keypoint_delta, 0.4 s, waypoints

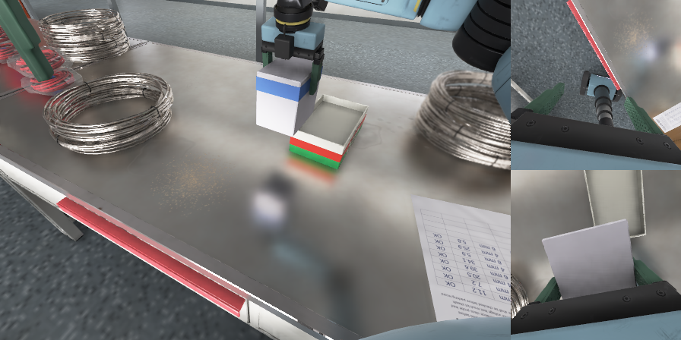R 80 234 521, 8 99 15, 86 1 -52, 99. L -266 87 214, 0 100 0, 95 0 31, 110. Camera 456, 0 70 71, 100 0 0

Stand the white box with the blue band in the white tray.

R642515577507500503494501500 L500500500
